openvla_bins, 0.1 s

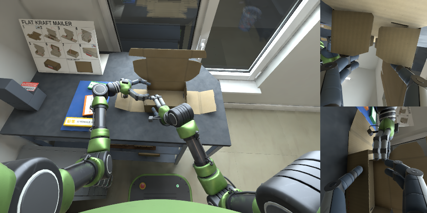R -33 -13 768, -49 -47 73, -2 -84 -54, 50, tips 0 -34 146, 12 33 147, -12 33 147. L -70 -86 815, 98 16 11, 7 -81 59, 72, tips 0 48 145, 12 -41 146, -12 -41 146. Base. Head 0 60. Camera 1570, 0 -50 -87

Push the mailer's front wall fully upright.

129 132 125 128 128 128 99 128 128 128 128 128 128 128 128 128 128 128 128 128 128 128 156 128 127 128 128 128 128 128 128 128 128 128 128 128 128
